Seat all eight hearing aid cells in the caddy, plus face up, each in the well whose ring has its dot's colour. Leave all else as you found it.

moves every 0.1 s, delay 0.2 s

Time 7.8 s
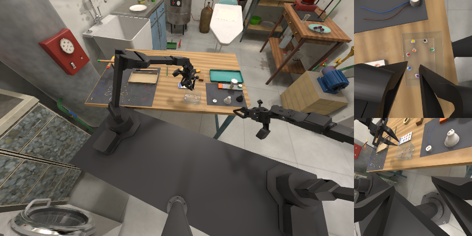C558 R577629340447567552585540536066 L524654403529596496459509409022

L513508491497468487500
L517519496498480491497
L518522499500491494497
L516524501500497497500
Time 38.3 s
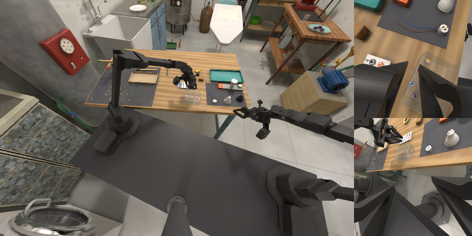C558 R577630340447567552585539536066 L533656403544590504489510401020

L516524494502503500500
L516516500
L516506502502501497500
hold
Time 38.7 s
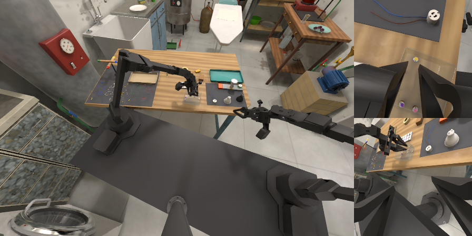C558 R577630340447567552585539536066 L536665398541591502485509402020

hold
hold
L508490502
hold
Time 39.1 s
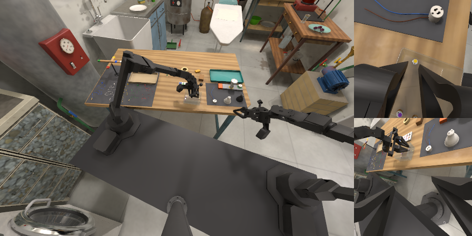C558 R577630340447567552585539536066 L537667398541591502484510402020

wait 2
L510493501501500497500
L512495500
L513497499
L513496499
L512497500
L511498501
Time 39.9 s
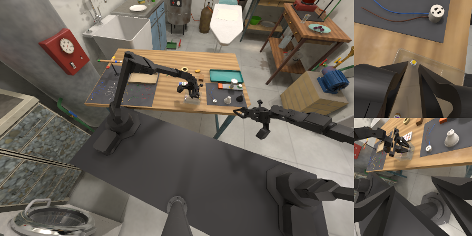C558 R577630340447567552585539536066 L538669397541591502484509402020

L507501501501500498500
L503504501500499499500
L502502501
hold
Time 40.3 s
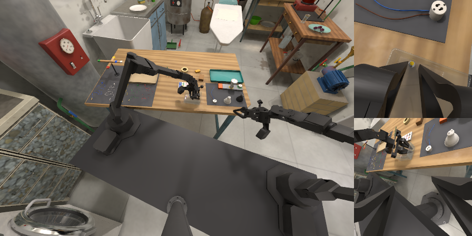C558 R577630340447567552585539536066 L539672397541591502485509402020

L502499501501500499494
hold
L501498501501500500495
hold
